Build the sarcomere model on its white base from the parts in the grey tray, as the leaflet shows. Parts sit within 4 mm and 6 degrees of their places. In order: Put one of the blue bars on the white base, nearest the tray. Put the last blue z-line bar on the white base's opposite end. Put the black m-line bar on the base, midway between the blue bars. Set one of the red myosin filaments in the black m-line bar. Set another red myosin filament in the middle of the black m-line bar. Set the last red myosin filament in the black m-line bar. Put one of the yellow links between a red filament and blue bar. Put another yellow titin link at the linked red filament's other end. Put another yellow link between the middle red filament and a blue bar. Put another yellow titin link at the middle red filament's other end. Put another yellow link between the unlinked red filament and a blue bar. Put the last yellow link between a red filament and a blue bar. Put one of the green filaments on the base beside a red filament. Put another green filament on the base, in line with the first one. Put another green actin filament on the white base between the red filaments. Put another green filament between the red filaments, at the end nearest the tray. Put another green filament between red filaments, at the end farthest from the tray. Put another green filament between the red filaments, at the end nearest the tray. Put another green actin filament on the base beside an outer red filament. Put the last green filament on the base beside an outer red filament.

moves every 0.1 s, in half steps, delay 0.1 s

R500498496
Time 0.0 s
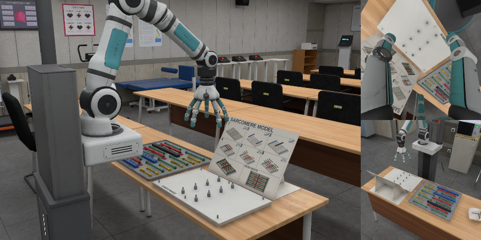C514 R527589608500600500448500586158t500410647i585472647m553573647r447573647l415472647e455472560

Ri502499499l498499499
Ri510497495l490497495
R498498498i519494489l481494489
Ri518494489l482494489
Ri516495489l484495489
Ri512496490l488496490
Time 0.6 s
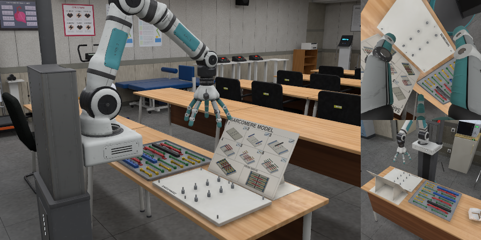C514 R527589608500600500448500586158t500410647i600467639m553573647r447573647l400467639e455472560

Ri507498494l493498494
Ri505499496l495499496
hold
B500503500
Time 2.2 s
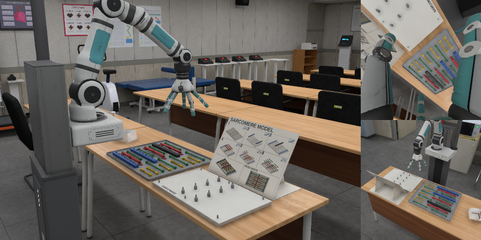C514 R501589661500600500448500586158t500410647i613464629m553573647r447573647l387464629e431472609

B503537500
B502526500
B501514500
hold
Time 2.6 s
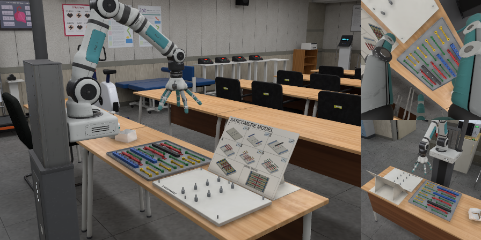C514 R494589674500600500448500586158t500410647i613464629m553573647r447573647l387464629e423472624

hold
hold
hold
hold
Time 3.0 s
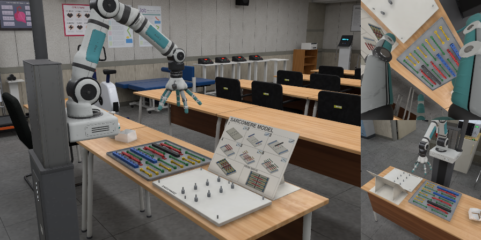C514 R495589673500600500448500586158t500410647i613464629m553573647r447573647l387464629e423472625

hold
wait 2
Rt500504500i499500500m499499499r501499499l501500500
Rt500513503m491488504r509488504
Rt500534508i499500500m488483506r512483506l501500500
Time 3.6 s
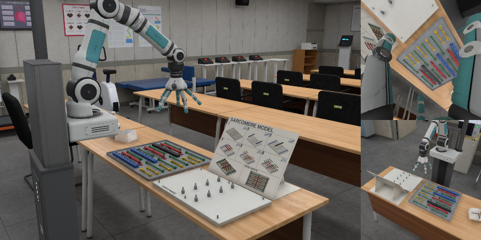C514 R494589674500600500448500586158t500411647i613464629m553572647r447572647l387464629e423472625

Rt500534506m488483505r512483505
Rt500534503m487482503r513482503
Rt500528499m487482502r513482502
Rt500522497m487483500r513483500
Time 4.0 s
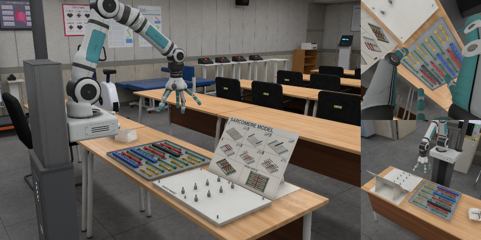C514 R494589674500600500448500586108t500447654i612464629m539554652r461554652l388464629e423472625

Rt500516496m487483499r513483499
Rt500512494m488483497r512483497
Rm488483496r512483496
Rm491487495r509487495
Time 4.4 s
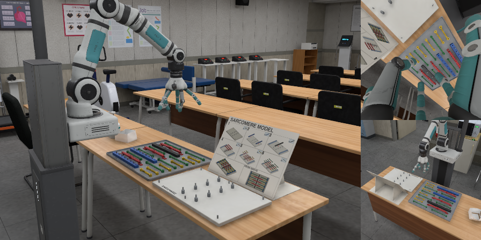C514 R494589674500600500448500586058t500472650i612464629m524534652r476534652l388464629e423472625

Rm494491496r506491496
hold
hold
R498498496
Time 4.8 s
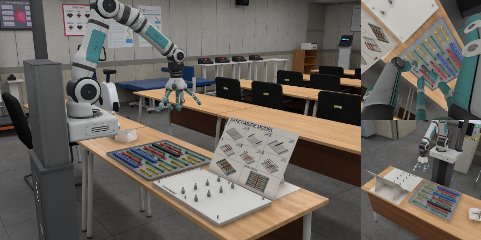C514 R494589674500600500448500586034t500476647i612464629m515520647r485520647l388464629e423472625

R497496494
hold
hold
hold
R489512509500510500500t500501500i501499500m499499500r501499500l499499500
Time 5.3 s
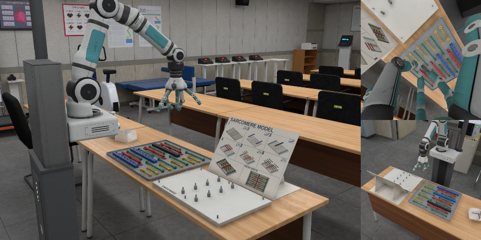C514 R494589674500600500448500586033t500476647i612464629m515520647r485520647l388464629e423472625

R476526520500520500500
R465538531500528500500
R459544538500532500500
R456548540500536500500
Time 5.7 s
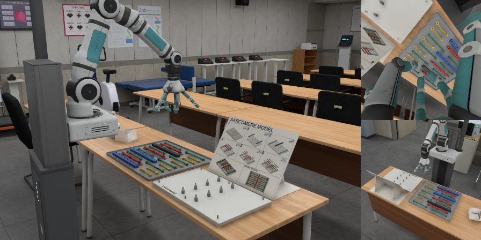C514 R490594678500600500460500592031t500476647i613463629m514519647r486519647l387463629e423473627

R454548541502538500500
R454548541502536500500
R456548542502536500500
R456548542502536500500
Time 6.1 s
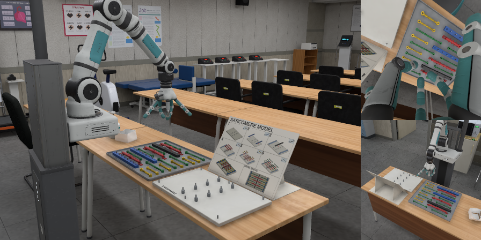C514 R480605687500600499486501599031t500477647i613463629m514519647r486519647l387463629e425475634

R456548540502538500500
R456548540500538500500
R456548540500536500500
R456548542502536500500
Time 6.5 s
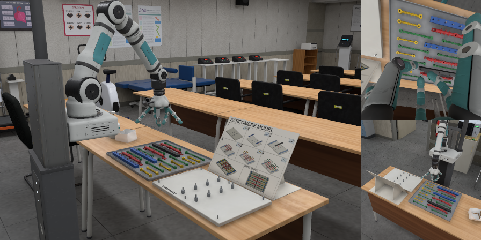C514 R471616696500600499513501599031t500477647i613463629m514519647r486519647l387463629e426479642

R456548540502536500500
R456548540502538500500
R456548542502538500500
R456548542502536502500
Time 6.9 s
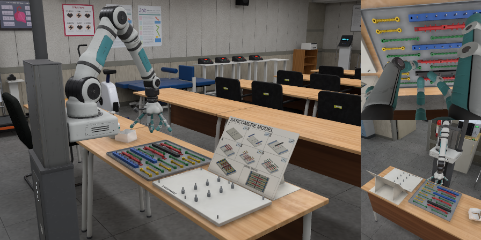C514 R461626706501600499540500592031t500477647i613463629m514519647r486519647l387463629e427484652

R458550540500536502500
R459554538500536500500
R461556536502536500500
R465560531502536500500
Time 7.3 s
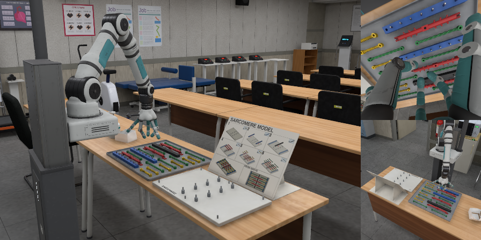C514 R452638715500600499563501578031t500477647i613463629m514519647r486519647l387463629e426491663

R472560525502534500500
R481554516502526500500
R490544505502514500500
R496524500
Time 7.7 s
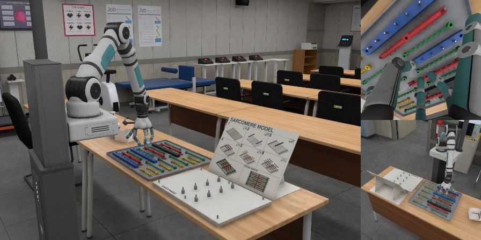C514 R446651721500600500579500561031t500477647i613463629m514519647r486519647l387463629e426500673

hold
R500498498500500500500
hold
hold
R500518500
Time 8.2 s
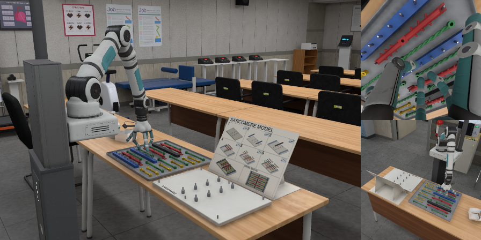C514 R446654721500600500581500559031t500477647i613463629m514519647r486519647l387463629e426503675

R498538500
R498546500
R500538500
R500530498502500500500
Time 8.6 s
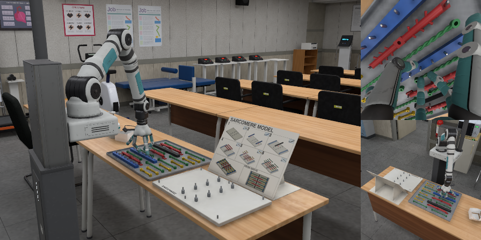C514 R446661722500600499581500559031t500477647i613463629m514519647r486519647l387463629e428508678

R500522498
R500512498
hold
hold
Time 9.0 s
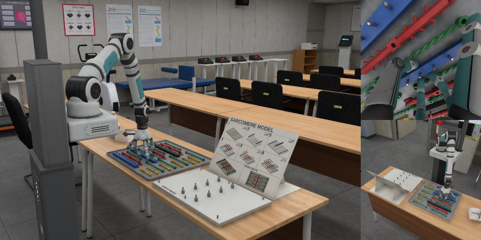C514 R446666722500600500581500559031t500477647i613463629m514519647r486519647l387463629e429512680

hold
Rt500504500m498497500r502497500
Rt500505500m497496500r503496500
Rt500505500m497496500r503496500
Rt500501499m499499499r501499499
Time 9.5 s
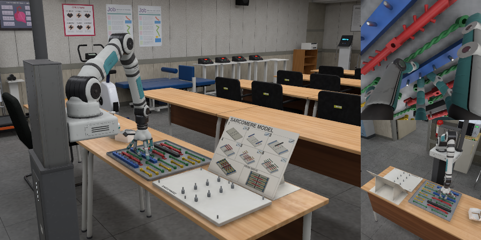C514 R446666722500600500581500559025t500480647i613463629m512517647r488517647l387463629e429512680

Rt500513493i498501502m493491494r507491494l502501502
Rt500523485i495502504m487483487r513483487l505502504
Rt500528480i494502505m485479484r515479484l506502505
Rt500528479i494502505m486478483r514478483l506502505
R498490498i494502505l506502505
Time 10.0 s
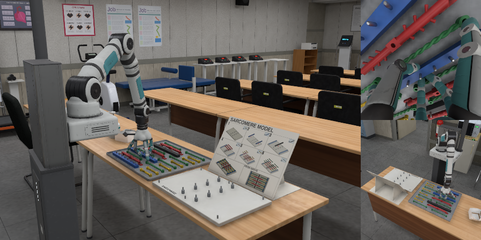C514 R446666722500600500581500559018t500483645i608465633m509515645r491515645l392465633e429512680

R498476498t500528480i494502505m487477483r513477483l506502505
R501458494500502500500t500528479i494502504m487477482r513477482l506502504
R509438485500506500500t500529479i494502504m487476482r513476482l506502504
R517434472500514500500i494502504l506502504
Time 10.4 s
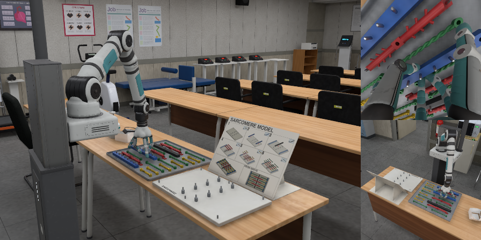C514 R446660721500600500581500558018t500483645i601467639m509515645r491515645l399467639e428508678

R528444453500526502500i493502504l507502504
R536462440500536502500
R542478432500538500500
R544490430500538500500i496502502m488476483l504502502
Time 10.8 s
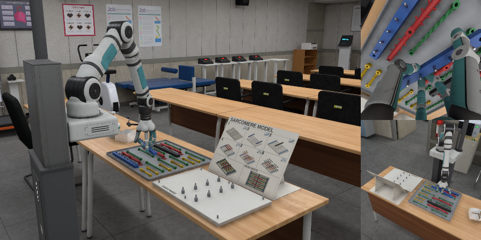C514 R452650711499600501592500540018t500483645i594469643m509515645r491515645l406469643e430498669

R544496430500538500500
R544496430498538500500
R545498427498538498500t500528479i497501501r512476483l503501501
R545498427500538498500
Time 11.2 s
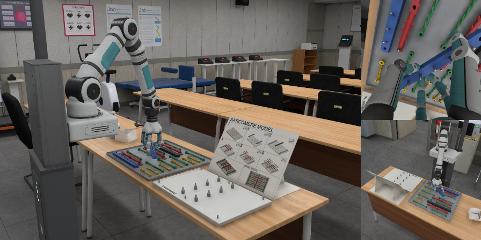C514 R462650697499600500599501513018t500483645i591471644m509515645r491515645l409471644e436495662

R543498428500538500500
R544498430500538500500m489476483r511476483
R543498428498538500500
R545498429498538500500
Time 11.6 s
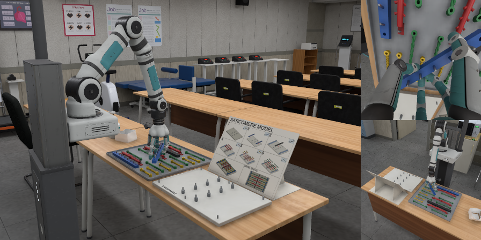C514 R472650682500600501599501485018t500483645i588471645m509514645r491514645l412471645e443493654

R545498429500538500500
R543498428500538498500
R543498428500538498500m490475483r511475483
R544498430500538498500
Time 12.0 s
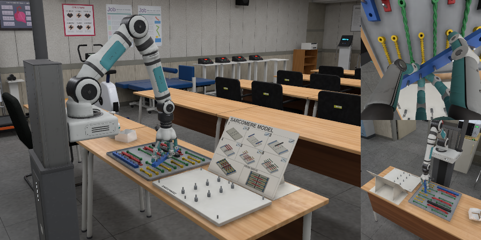C514 R482650667500600500590501457018t500483645i588471645m509514645r491514645l412471645e450493645

R545498429498538500500
R545500429498538500500
R545502429500538500500
R540510432500536500500m490476483r510475483
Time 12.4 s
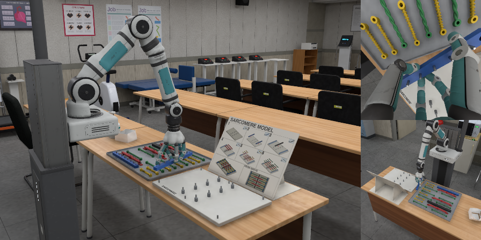C514 R492650652500600500575500434018t500483645i588471645m509514645r491514645l412471645e456493636

R536522438500534498500
R528532455498524498500
R512536477498512500500
R501528494
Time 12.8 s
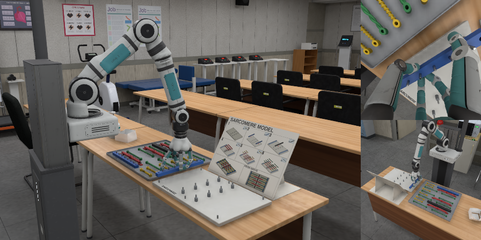C514 R499656641500600500559500419018t500483645i588471645m509514645r491514645l412471645e463498630

R498512500m491476483r509475483
hold
hold
hold
hold
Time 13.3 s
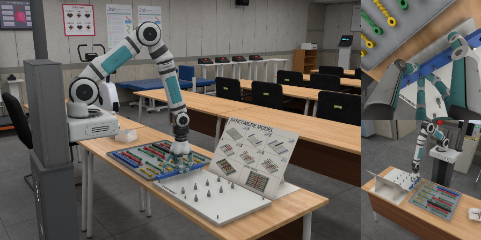C514 R499659641500600500559500419018t500483645i588471645m509514645r491514645l412471645e465501630

hold
hold
R500498500m492475484r508475483
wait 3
Ri515495491l485495491
Ri517494490l483494490
Ri516495489l484495489
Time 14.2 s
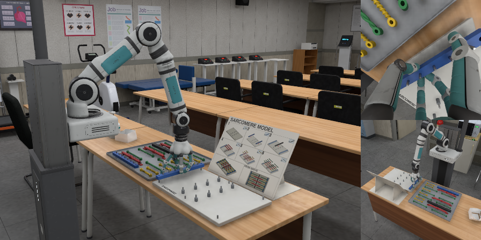C514 R499659641500600500559500419018t500483645i591471644m509514645r490514645l409471644e465501630

Ri513496490l487496490
hold
Ri506498495l494498495
hold
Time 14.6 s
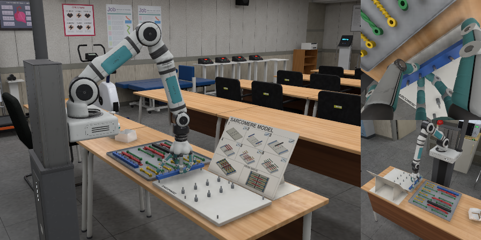C514 R499659641500600500559500419018t500483645i609465632m509514645r490514645l391465632e465501630

hold
hold
R498500498502500500500
R498502496502498500500
R498508496
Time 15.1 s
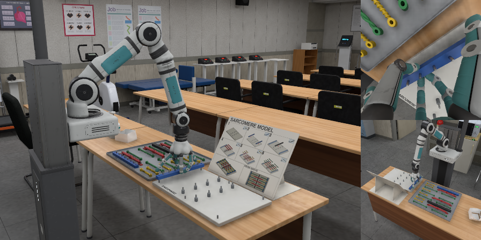C514 R499659641500600500559500419018t500483645i612464629m509514645r490514645l388464629e465501630

R500514498
R500518500
R498518498
R498510498
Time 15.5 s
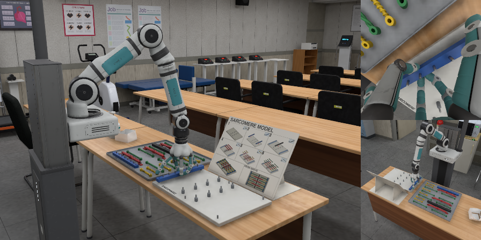C514 R499662641500600500559501420018t500483645i612464629m509514645r490514645l388464629e467503630

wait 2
Rt500523485m494481489r507481488
Rt500508496m498493497r502493497
Rt500499500m501500500r499500500
Rr499501500
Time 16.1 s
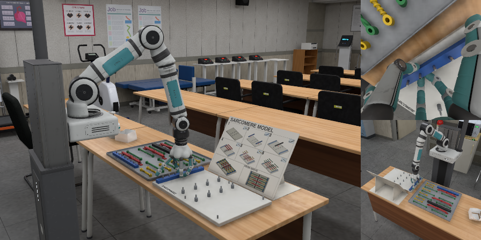C514 R499663641500600500559501420018t500482645i612464629m509514645r490514645l388464629e468504631

Rm501501500
Rt500500499
Rt500498500m502502500r498502500
Rt500498499
Rm502502499
Rt500499500m502502500r498502500
Rt500499501i501500500m502502501r498502501l499500500
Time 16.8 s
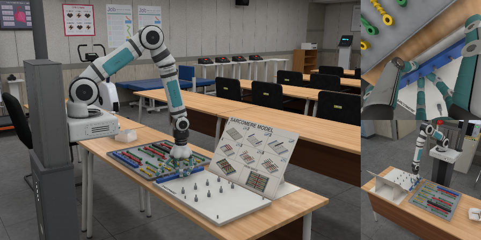C514 R499663641500600500559501420026t500478645i612464629m512517645r488517645l388464629e468504631

Rt500498501m502502501r498502501
hold
Rm501501501r499502501
Rr499502501
R500496498r498502501
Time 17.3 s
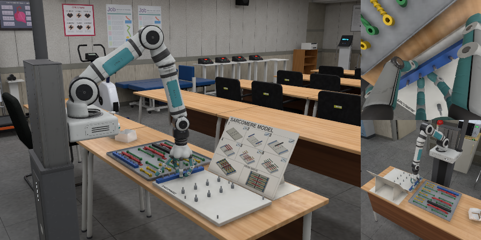C514 R499663641500600500559501420031t500476646i613464629m514519646r487519646l387464629e468504631

R500484498
R498468500r499501500
R489450507500496500500
R477442516500490500500
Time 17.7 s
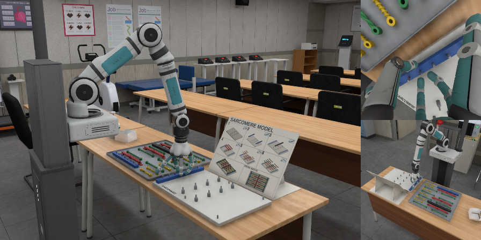C514 R499659641500600500560501420033t500476646i613464629m514519647r485520647l387464629e466502630

R461454532500480500500
R446474543500470500500
R440488550500464500500
R438494550500462500500
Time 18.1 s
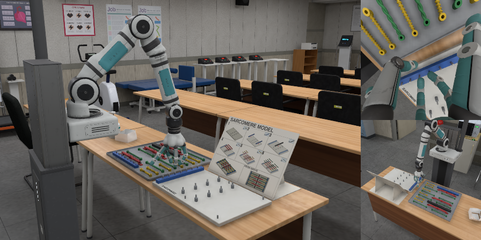C514 R490651649500600500572500431033t500476646i613464629m514519647r485520647l387464629e457493633

R438496550500464500500
R436498550502464500500
R436498550502464500500
R438498550500464500500
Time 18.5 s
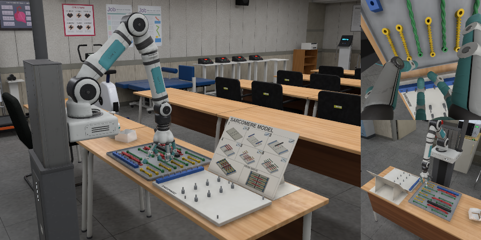C514 R477650660500600500588500453033t500476646i613464629m514519647r485520647l387464629e450491641

R438498550500464502500
R438500550502464502500
R438500550502464500500
R438498550500464500500
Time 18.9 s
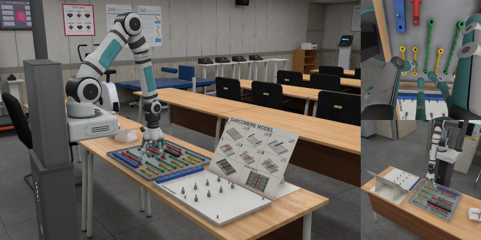C514 R463650671500600500598500478033t500476646i613464629m514519647r485520647l387464629e443490649

R438498548500464502500
R438498548500464502500
R438498550502464500500
R438498550502464500500
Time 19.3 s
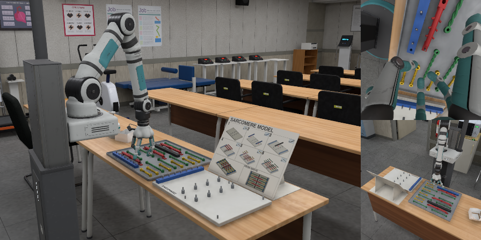C514 R450650682500600500600500505033t500476646i613464629m514519647r485520647l387464629e434490657

R438498550500464500500
R438498548500464502500
R438500550502464502500
R438502550502464500500
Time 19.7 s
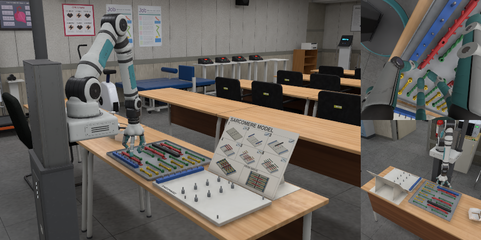C514 R437650693500600500595500532033t500476646i613464629m514519647r485520647l387464629e425490663

R440508548500464500500
R444514544500466502500
R459524532500474502500
R474526521502484500500
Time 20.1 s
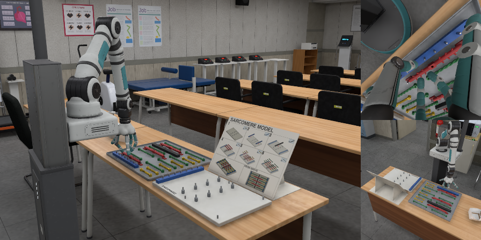C514 R424653703500600500584500555033t500476646i613464629m514519647r485520647l387464629e416493669

R489518509502492500500
hold
hold
hold
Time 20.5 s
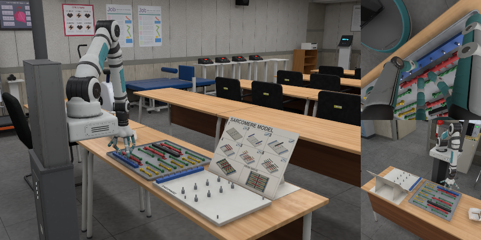C514 R422656705500600500580500559033t500476646i613464629m514519647r485520647l387464629e415497673

hold
hold
R498516498
R498532498
R500536498500502500500
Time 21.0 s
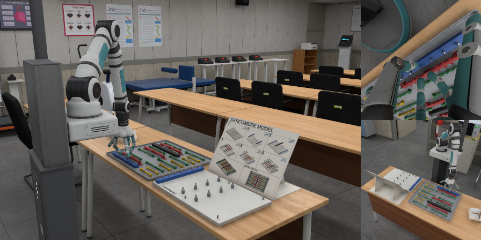C514 R422657705500600500581500559033t500476646i613464629m514519647r485520647l387464629e415498674

R500530500
R500526498
R500520498
R500510498
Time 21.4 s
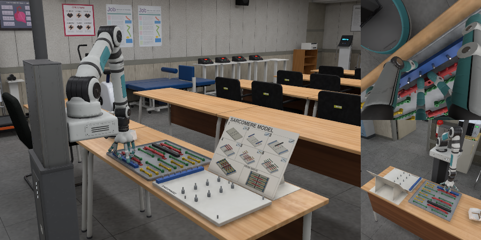C514 R422665705500600500581500559033t500476646i613464629m514519647r485520647l387464629e416504679

hold
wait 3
Rt500500501m499498500r501499500
Rt500504501m497496500r503496500
Rm497496500
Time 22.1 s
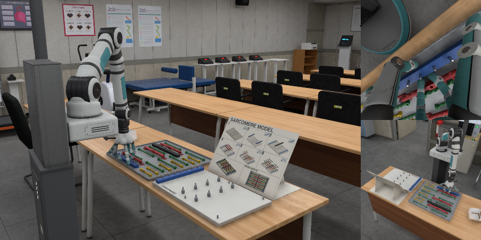C514 R422666705500600500581500559032t500476646i613464629m514519647r485520646l387464629e416505680

Rt500505500m497496500r503496500
Rt500505500m497496500r503496500
Rt500506497m497495497r503496498
Rt500517490i497500502m491487491r509488492l503500502
Rt500525482i494502505m486481484r513482485l506501505
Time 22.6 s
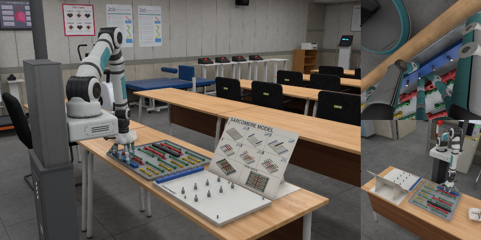C514 R422666705500600500581500559022t500481647i613464629m511515647r488516647l387464629e416505680

Rt500522486i494502505m489484488r510485489l506502505
Rt500522486i494502505m489482488r510484489l506502505
R500494498t500525483i494502505m488480486r511482487l506502505
R500484498t500526482i494502505m488479485r511481487l506502505
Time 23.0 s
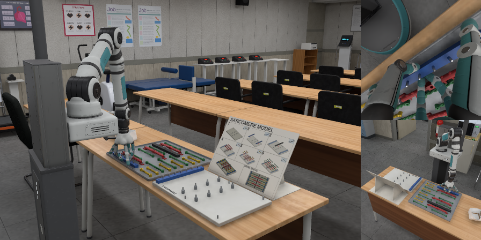C514 R422666705500600500581500559018t500483646i607466634m509515646r491515645l393465634e416505680

R500468496i494502504l506502504
R503448492i494502504l506502504
R513432485500496500500i494502504m489479485l505502503
R535436463500488500500i494502504l506502503
